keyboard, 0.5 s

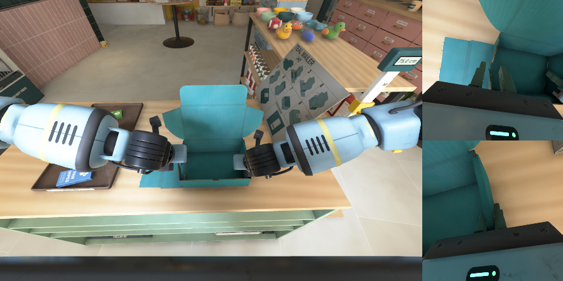R 126 517 316, -1 87 49, 100 1 1, 9. L -115 437 295, 7 86 51, 100 -6 -3, 30. Base. Head 0 50. Camera 540, 0 77 64, 100 0 0

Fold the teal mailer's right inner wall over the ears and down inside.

R> w1 x1 L> f1 w1
